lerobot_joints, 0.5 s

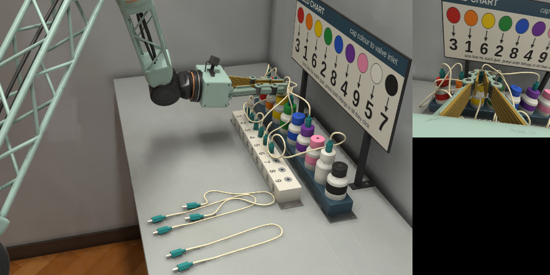R joints 37 47 110 -122 70 -19, 612 -771 1007, 0 -99 -13, -100 0 0, 13. Torso joints 37. Base. Camera -559 -277 1630, 82 -19 -54, -24 -97 -1
{"j1.pos": 36.9, "j2.pos": 47.5, "j3.pos": 110.5, "j4.pos": -122.4, "j5.pos": 69.6, "j6.pos": -18.7, "grip.pos": 7, "t1.pos": 36.9, "forward.pos": 0.0, "left.pos": 0.0, "turn_left.pos": 0.0}

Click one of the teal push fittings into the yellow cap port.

{"j1.pos": 37.0, "j2.pos": 48.6, "j3.pos": 110.4, "j4.pos": -122.6, "j5.pos": 69.9, "j6.pos": -17.9, "grip.pos": 0, "t1.pos": 36.6, "forward.pos": 0.0, "left.pos": 0.0, "turn_left.pos": 0.0}
